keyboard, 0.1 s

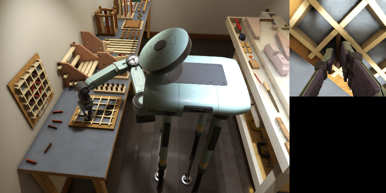R -392 1084 980, -3 100 -2, 78 4 62, 14. Base. Camera 1133, -1 68 74, 100 1 0

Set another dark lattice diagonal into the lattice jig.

> a1 r1 s1 z3
